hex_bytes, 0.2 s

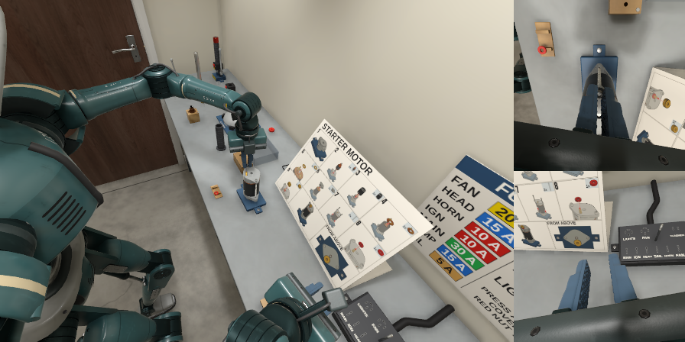R 141 476 135, 63 64 45, 58 1 -81, 24. L -16 527 550, 0 100 0, 98 0 21, 7. Base. Camera 673, 2 71 70, 100 -3 0

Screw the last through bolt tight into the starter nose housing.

800800800800800800C808008008008037FF8E1FFF800800800
